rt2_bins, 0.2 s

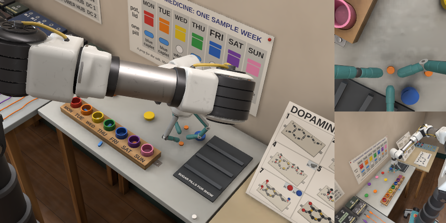R 473 -314 812, 0 0 -100, 99 -16 0, 28, tips 0 -20 167, 17 10 167, -17 10 167. Base. Camera -352 -718 1805, 64 36 -68, 51 -86 2

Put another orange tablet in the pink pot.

0 128 128 128 128 128 128 214 128 128 128 128 128 128 128 128 128 128 128 128
